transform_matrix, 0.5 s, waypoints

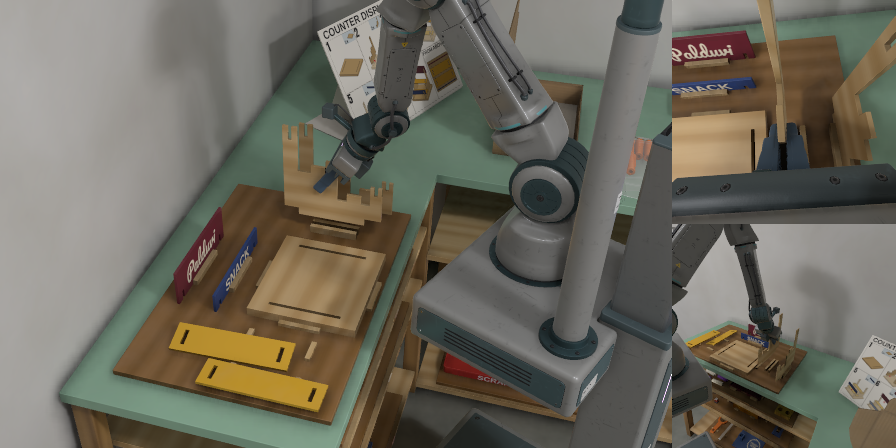R 527 21 145, 54 22 -81, 39 -92 0, 6. Base. Camera -426 1151 1170, 50 -62 -61, -77 -63 1
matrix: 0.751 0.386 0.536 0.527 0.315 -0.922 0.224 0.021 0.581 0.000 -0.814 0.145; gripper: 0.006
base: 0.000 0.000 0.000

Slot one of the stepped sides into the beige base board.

matrix: 0.754 0.391 0.528 0.489 0.325 -0.920 0.217 0.125 0.570 0.008 -0.821 0.176; gripper: 0.000
